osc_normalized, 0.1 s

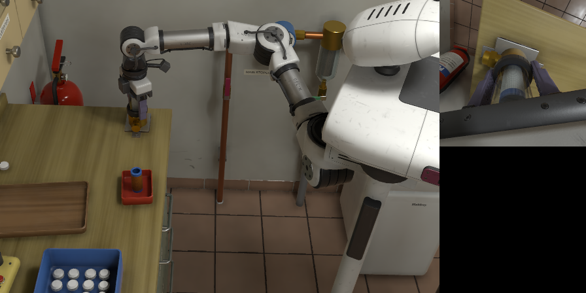R 810 -69 56, 0 -1 -100, -83 56 0, 58. Base. Camera 95 1059 1142, 28 -68 -68, -91 -41 4

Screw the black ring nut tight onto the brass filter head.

[0.000, 0.000, 0.000, 0.004, -0.003, -0.008, 0.13, 0.000, 0.000, 0.000]
